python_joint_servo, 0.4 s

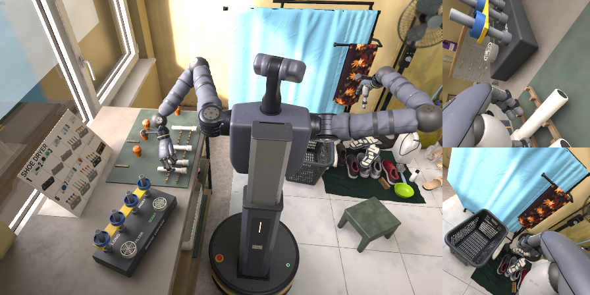R joints 36 117 -32 119 102 -50 16, 411 -460 261, 0 0 -100, 100 0 0, 96, tips 15 -12 123, 21 106 124, 4 106 125, -13 107 122, -28 104 102. L joints 104 14 118 130 -132 -50 61, 75 425 59, 0 -40 -92, 100 0 0, 34, tips 15 -22 125, 23 -71 125, 6 -71 126, -10 -40 66, -21 -39 59. Torso joints 649. Base. Camera -861 75 1113, 71 9 -70, 11 -99 -1
right.servo_j([0.633, 2.045, -0.565, 2.075, 1.788, -0.867, 0.287])
right.gripper.move(0.096)
right.move_thumb(0.015, -0.012, 0.123)
right.move_index(0.021, 0.106, 0.124)
right.move_middle(0.004, 0.106, 0.125)
right.move_ring(-0.013, 0.107, 0.122)
right.move_little(-0.028, 0.104, 0.102)
left.servo_j([1.809, 0.252, 2.064, 2.277, -2.310, -0.864, 1.057])
left.gripper.move(0.034)
left.move_thumb(0.015, -0.022, 0.125)
left.move_index(0.023, -0.071, 0.125)
left.move_middle(0.006, -0.071, 0.126)
left.move_ring(-0.010, -0.040, 0.066)
left.move_little(-0.021, -0.039, 0.059)
torso.move(0.649)
base.move(0.000, 0.000, 0.000)

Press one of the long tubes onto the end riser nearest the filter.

right.servo_j([0.634, 2.046, -0.566, 2.075, 1.789, -0.866, 0.286])
left.servo_j([1.761, 0.282, 2.130, 2.247, -2.264, -0.838, 1.066])
left.gripper.move(0.032)
left.move_thumb(0.015, -0.025, 0.125)
left.move_index(0.023, -0.069, 0.125)
left.move_middle(0.006, -0.069, 0.126)
left.move_little(-0.021, -0.039, 0.060)
